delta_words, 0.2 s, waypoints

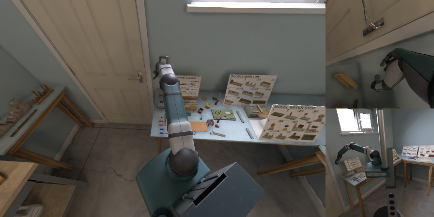R -31 657 901, 29 94 19, -55 0 84, 19, tips 16 23 106, 17 71 108, 6 43 74. Base. Camera 858, 0 78 62, 100 0 0

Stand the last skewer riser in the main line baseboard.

R right 4 down 6 near 3 tipright 1 open 1t500501500i500500500m500500500
